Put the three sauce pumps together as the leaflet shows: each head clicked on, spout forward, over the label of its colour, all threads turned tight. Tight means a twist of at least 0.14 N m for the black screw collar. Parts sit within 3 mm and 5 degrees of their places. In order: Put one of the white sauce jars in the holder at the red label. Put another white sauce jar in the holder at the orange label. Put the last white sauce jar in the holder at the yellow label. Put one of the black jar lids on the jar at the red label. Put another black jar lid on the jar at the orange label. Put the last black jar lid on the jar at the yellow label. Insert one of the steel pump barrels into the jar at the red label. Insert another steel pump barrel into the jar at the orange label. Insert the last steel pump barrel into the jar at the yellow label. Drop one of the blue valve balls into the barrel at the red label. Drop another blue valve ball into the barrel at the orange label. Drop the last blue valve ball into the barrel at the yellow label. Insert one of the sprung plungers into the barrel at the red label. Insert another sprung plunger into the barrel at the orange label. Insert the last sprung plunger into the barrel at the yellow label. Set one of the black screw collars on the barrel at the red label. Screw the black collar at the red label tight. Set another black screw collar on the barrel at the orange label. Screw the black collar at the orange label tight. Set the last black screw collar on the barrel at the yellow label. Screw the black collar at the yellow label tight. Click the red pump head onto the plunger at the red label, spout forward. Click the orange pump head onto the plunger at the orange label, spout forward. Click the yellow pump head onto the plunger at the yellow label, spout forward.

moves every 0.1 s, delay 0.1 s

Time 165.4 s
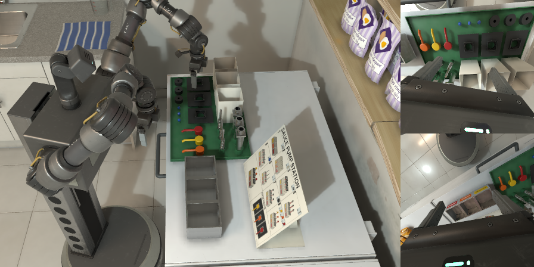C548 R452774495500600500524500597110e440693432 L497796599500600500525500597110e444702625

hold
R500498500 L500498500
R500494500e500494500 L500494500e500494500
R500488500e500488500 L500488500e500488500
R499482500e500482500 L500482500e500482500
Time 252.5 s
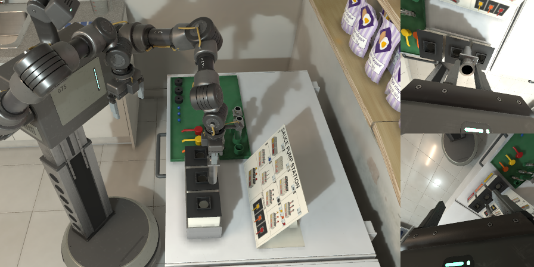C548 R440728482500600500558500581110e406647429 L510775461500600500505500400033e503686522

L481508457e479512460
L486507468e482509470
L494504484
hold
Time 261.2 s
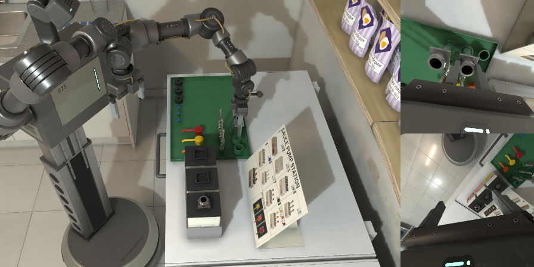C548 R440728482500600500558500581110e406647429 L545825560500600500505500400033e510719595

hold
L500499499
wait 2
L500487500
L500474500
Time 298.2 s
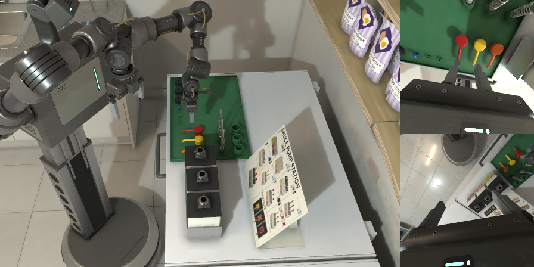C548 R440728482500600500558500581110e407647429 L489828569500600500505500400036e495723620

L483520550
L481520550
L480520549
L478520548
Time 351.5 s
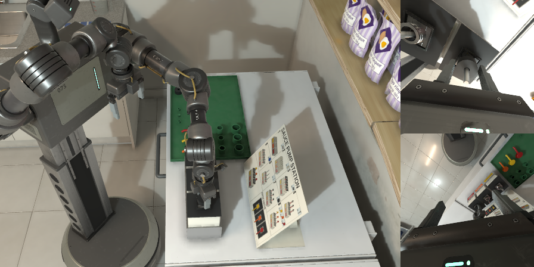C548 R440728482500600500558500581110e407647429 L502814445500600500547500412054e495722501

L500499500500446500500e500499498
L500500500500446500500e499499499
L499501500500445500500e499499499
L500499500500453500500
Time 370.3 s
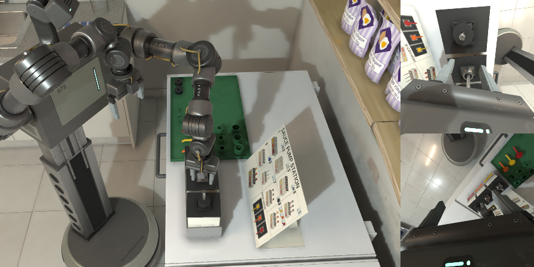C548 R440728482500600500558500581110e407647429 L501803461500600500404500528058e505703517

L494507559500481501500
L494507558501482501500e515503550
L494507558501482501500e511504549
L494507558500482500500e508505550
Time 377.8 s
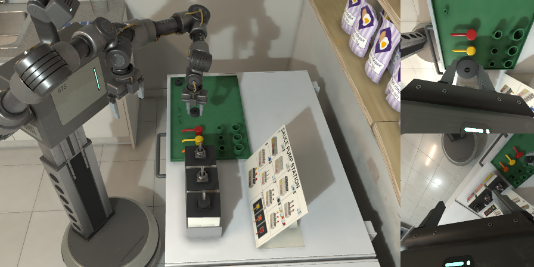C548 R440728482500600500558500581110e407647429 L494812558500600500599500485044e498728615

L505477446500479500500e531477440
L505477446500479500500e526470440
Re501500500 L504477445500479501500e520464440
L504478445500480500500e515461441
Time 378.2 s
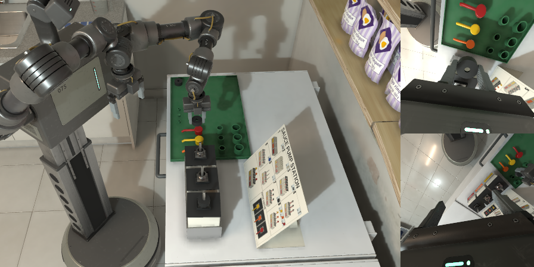C548 R440728482500600500558500581110e407647429 L496803535500600501599500514044e512719590

L505481444499480500500e508461441
L505487445499480500500e502463440
L505491445500480500500e499473442
L505496445500480500500e497487446
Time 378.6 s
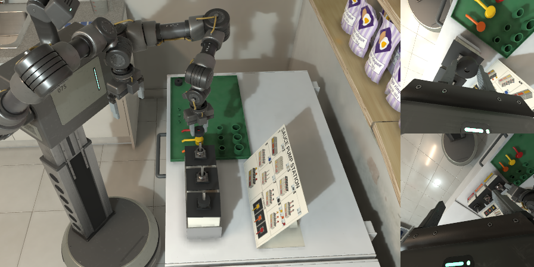C548 R440728482500600500558500581110e407647429 L498795512500600501591500542044e515703565

L505499445499480500500e495498449
L505501446499480500500
L504502447499480500500
L504503455499483500500
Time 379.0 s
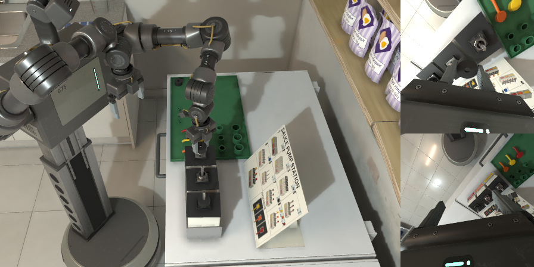C548 R440728482500600500558500581110e407647429 L500794490499600501575500566044e513700543

L503503466500488500500
L501501482500494499500
L500500495
L500500501499499500500
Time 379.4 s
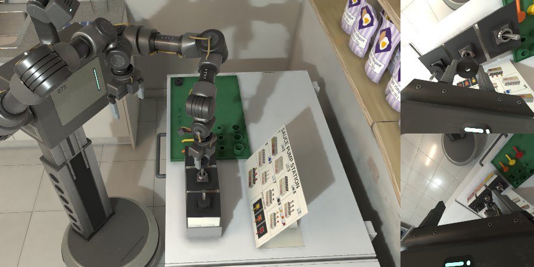C548 R440728482500600500558500581110e407647429 L501796475499600501561500579044e510703530

hold
L500501501
L500507501
L500515500
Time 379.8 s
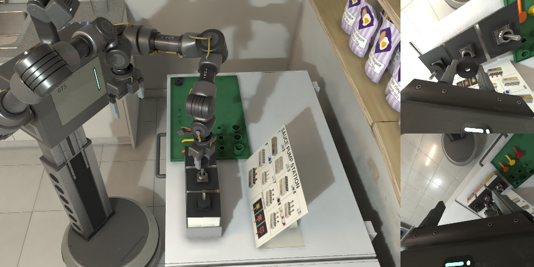C548 R440728483500600500558500581110e407647429 L501796475499600500561501580044e510703530

L500518500
L500517500
L500516501
L500516501e499507496
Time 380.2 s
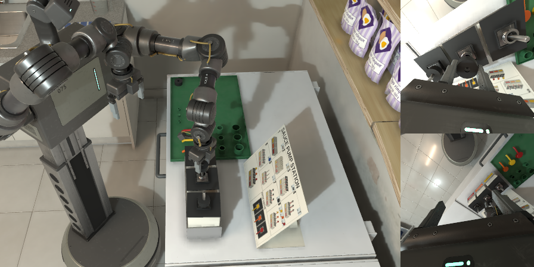C548 R440728482500600500558500581110e407647429 L501802475499600500561500579044e511708530

L499517500e499508496
L499517499500501500500
L500513499500504500500
L500508500500508499500
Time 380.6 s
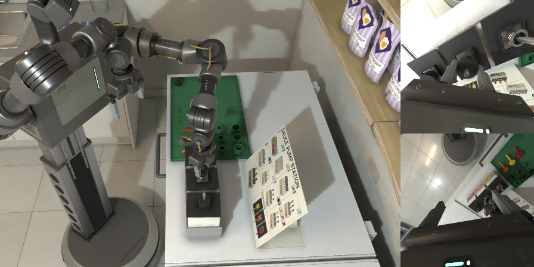C548 R440728482500600500558500581110e407647429 L501809475499600500561500579044e510712528

L500506501500513499500
L500505501500516500500
L500503500500511500500
L499501500500505500500
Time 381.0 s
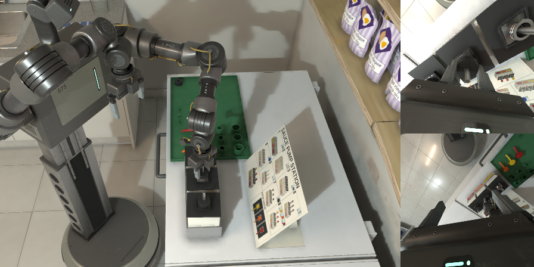C548 R440728482500600500558500581110e407647429 L502812475500600500573500568044e510713527

hold
L500500500
hold
hold
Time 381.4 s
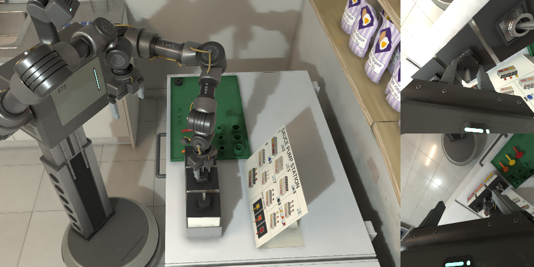C548 R440728482500600500558500581110e407647429 L501813475500600500576500565044e510713527

L500500500500521500500
L500500500500543500500e497489494
L500500500501554500500
L500500500501556499500
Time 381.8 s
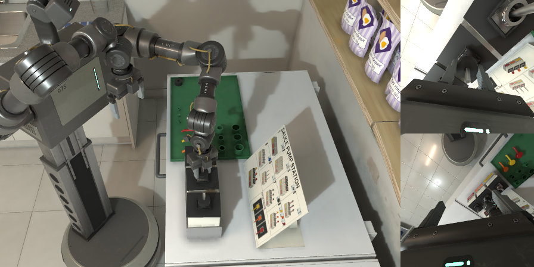C548 R440728482500600500558500581110e407647429 L501813475500600500591501540044e510711527

L500500500501555499500
L500501500501555499500e496487493
L500501500501555499500e498494496
L501501500501556499500
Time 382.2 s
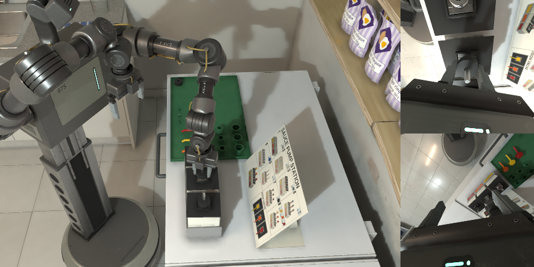C548 R440728482500600500558500581110e407647429 L501813475500600500593500464044e508707524

L501501500501555500500e501502501
L501501500500555500500
L501501500500555500500e501500502
L501501499500555499500
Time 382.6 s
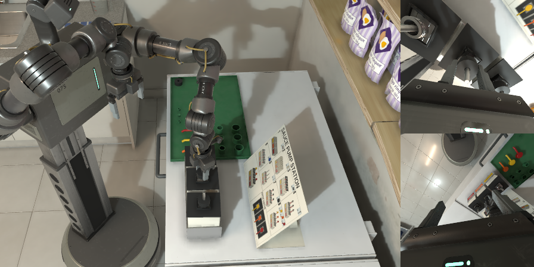C548 R440728482500600500558500581110e407647429 L501813475500600501539501408044e508706524

L501501499500555499500e500500500
L501500499500555499500e501501502
L501501500500556500500e502503504
L500501499500555500500
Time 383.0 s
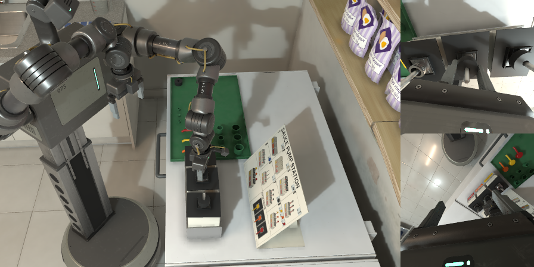C548 R440728482500600500558500581110e407647429 L501813475501600501462501407044e508706523

L500500499499555500500e500497501
L500500499499555500500e501502502
L500500500500556500500
L500501500500555500500e501501502
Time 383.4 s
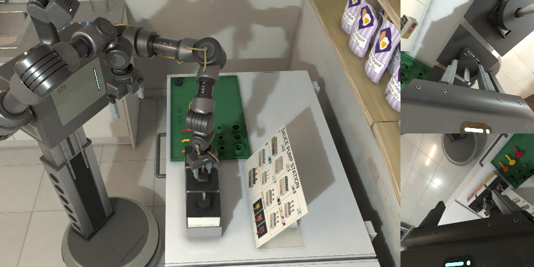C548 R440728482500600500558500581110e407648429 L501813475500600500408500462044e508706524

L500500500500556500500
L500500500500555500500e501501502
L500500500500555500500
L500500500500555501500e502504503
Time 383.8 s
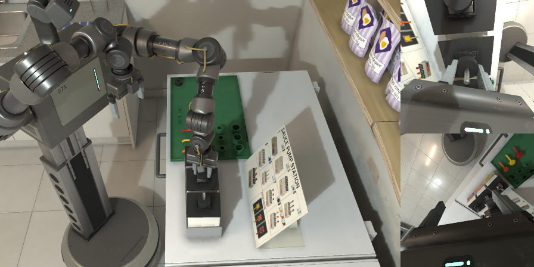C548 R440728482500600500558500581110e406648429 L501813475500600500404500530044e508706524

L499500500500555501500
L499501500500555501500
L499501500500556500500
L499501500500552500500
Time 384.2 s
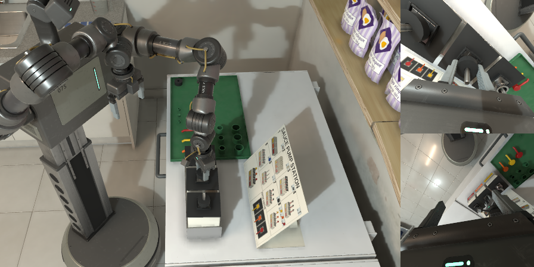C548 R440728482500600500558500581110e407647429 L502813475500600500462500593044e508705523

L499500501500533500500
L500500501501513501500
hold
hold
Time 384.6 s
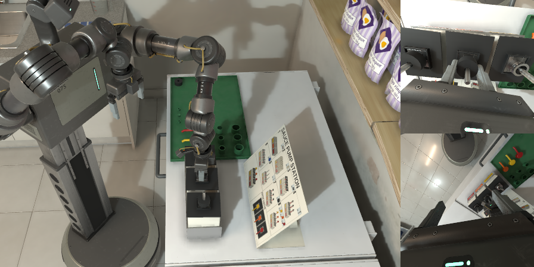C548 R440728482500600500558500581110e407647429 L501813475499600500511500599044e507702522

hold
L500500500500500500510
hold
hold
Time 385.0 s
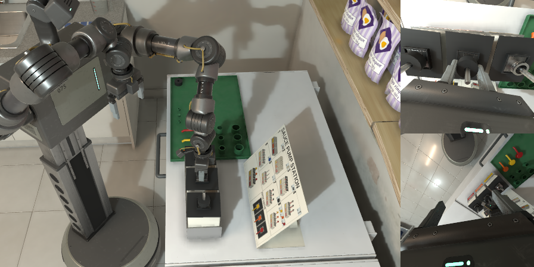C548 R440728482500600500558500581110e407647429 L501813475499600500511500599052e507702522

hold
L500500500500496500500
L500500500500478500500
L500500500500458500500
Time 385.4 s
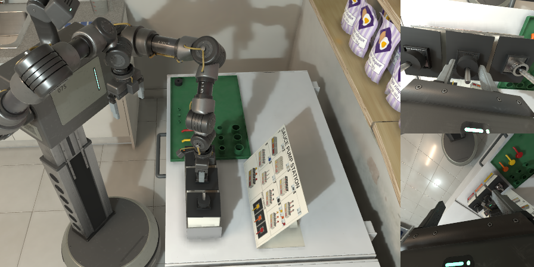C548 R440728482500600500558500581110e407647429 L501813475499600500506500600054e507703522

L500500500500447500500
L500500500500445500500
L500500500500445500500
L499500500500445500500
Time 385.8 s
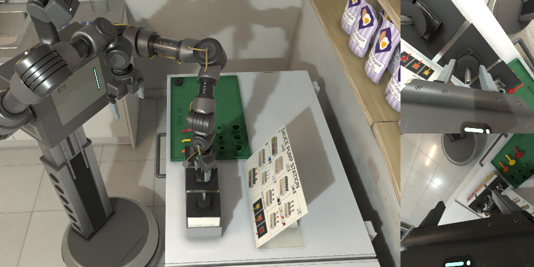C548 R440728482500600500558500581110e407647429 L502813475499600499437500578054e509707525

L500500500500445500500
L499500500500445500500e502508504
L500500500500445500500
L500500500500445500500
